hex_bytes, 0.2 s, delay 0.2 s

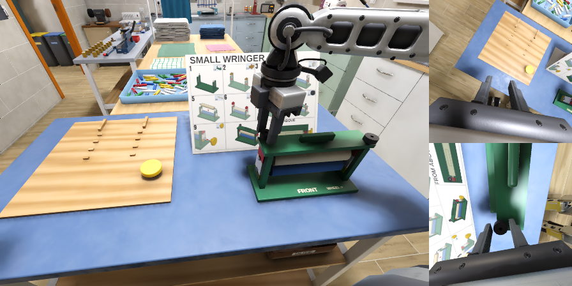R 120 258 345, 0 100 0, 31 0 -95, 36. L -329 58 174, -16 91 39, 92 0 39, 35. Base. Head -23 40. Camera 1280, 0 64 77, 100 0 0

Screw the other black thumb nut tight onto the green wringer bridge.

801806803800800800AC4800800800800800800AE4800800800800800
